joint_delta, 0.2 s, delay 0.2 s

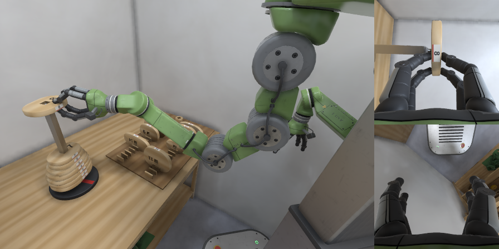R joints -17 -67 68 107 127 139 54, 261 -141 147, 0 0 -100, 0 100 0, 126, tips 18 -74 147, 18 74 147, -18 74 147, -18 -74 147. L joints 58 -8 34 90 -33 -41 -131, 313 765 362, 14 99 -2, 0 2 100, 11, tips 18 13 145, 18 -15 145, -18 -14 146, -18 13 146. Torso joints 744. Base. Camera -273 480 637, 82 -20 -53, -19 -98 8

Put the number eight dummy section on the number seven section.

L500504466488445536544489t500476487i500535479m500536478r500465478 B500500500
